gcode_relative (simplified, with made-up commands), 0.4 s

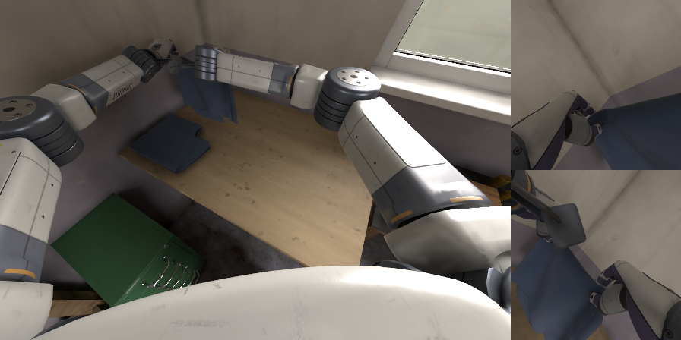R 787 23 279, 50 -8 -86, 86 -6 51, 2, tips 18 44 122, 18 63 126, 4 59 126, -13 54 122, -28 55 109. L 903 173 280, 62 -19 -76, -76 10 -65, 3, tips 16 -42 122, 16 -61 125, 4 -59 125, -12 -54 121, -28 -56 109. Base. Head -9 54. Camera 123 -11 589, 58 -9 -81, -15 -99 0

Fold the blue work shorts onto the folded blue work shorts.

T1 G91 G1 X0.1 Y-1.9 Z-7.5 A-1.7 B-1.7 C-1.0 S0.0
T2 G91 G1 X0.4 Y-1.9 Z-8.2 A-2.1 B-1.2 C-1.0 S0.0
